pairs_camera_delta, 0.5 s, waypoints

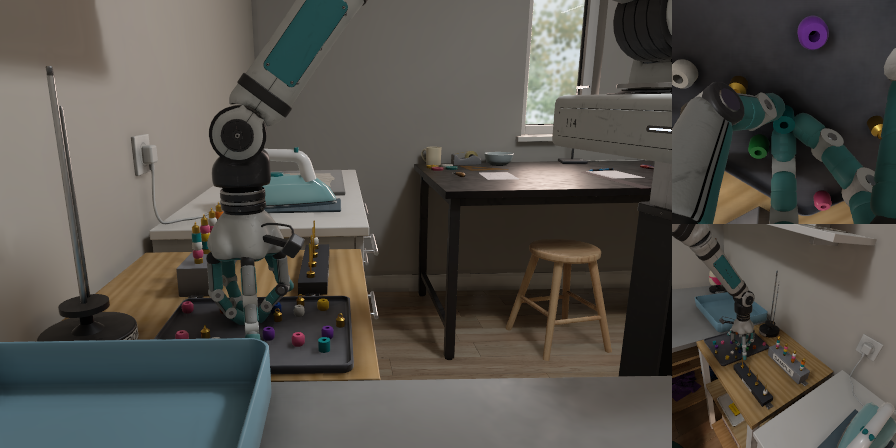R -121 126 722, 2 97 25, -99 -1 12, 10, tips 0 -13 145, 101 -33 139, 8 11 146, -8 11 145, -100 -32 140. Base. Camera 313, -2 -97 -24

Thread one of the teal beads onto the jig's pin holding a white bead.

position x=+4 y=-42 z=+7 rotation rx=-0.2 ry=+1.8 rz=+0.3 grip=-10 thumb thumb_x=+0 thumb_y=+7 thumb_z=-3 index index_x=-6 index_y=+1 index_z=+3 middle middle_x=-4 middle_y=-5 middle_z=-4 ring ring_x=+4 ring_y=-5 ring_z=-4 little little_x=-1 little_y=+0 little_z=-1 | base forward=+0 left=+0 turn_left=+0.0
